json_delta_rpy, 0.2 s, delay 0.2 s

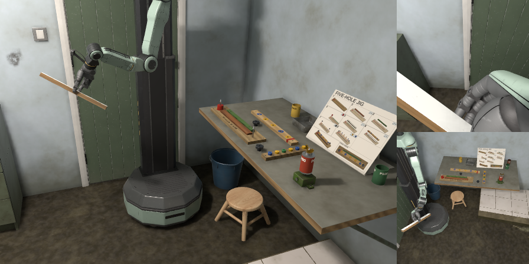R 166 -523 225, 16 -55 -82, -91 23 -34, 28, tips 20 31 149, 31 78 149, 8 78 149, -14 52 67. Base. Camera 2109 -572 854, -84 34 -43, 36 93 2

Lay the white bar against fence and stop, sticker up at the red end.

{"arm": {"grip": 0.11}, "base": {"forward": 0.0, "left": 0.0, "turn_left": 4.3}}
